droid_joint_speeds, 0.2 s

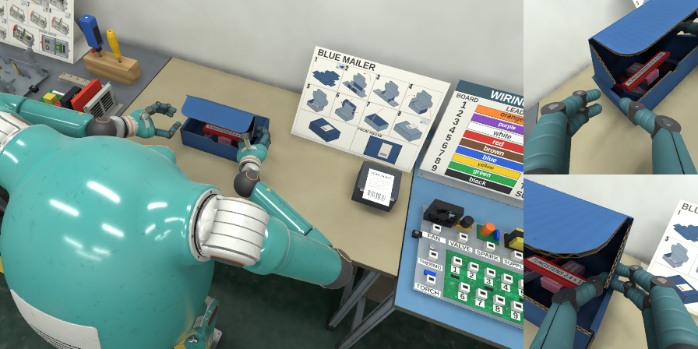R joints 27 44 -49 127 -29 -56 141, 484 -109 906, 94 27 -21, 33 -88 34, 1, tips 0 -8 144, 12 13 145, -12 7 145. L joints 38 70 -62 141 -13 -55 144, 430 147 913, 83 -37 -41, -53 -74 -41, 25, tips 0 21 145, 12 -22 147, -12 -20 146. Torso joints 473. Base. Camera -243 -363 1734, 57 17 -80, 36 -93 5

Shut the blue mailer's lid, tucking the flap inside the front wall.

[0.00, 0.00, 0.00, 0.00, 0.00, 0.00, 0.00, 1.00, 0.000, -0.008, 0.006, 0.000, 0.005, 0.000, 0.000, -0.052, -0.030, 0.33, 0.79, -0.02, 0.07, 0.89, 0.70, -0.31, 0.76, 0.000, 0.025, 0.000, 0.000, -0.023, 0.001, 0.000, -0.026, 0.002, 0.000, 0.000, 0.000, 0.00]
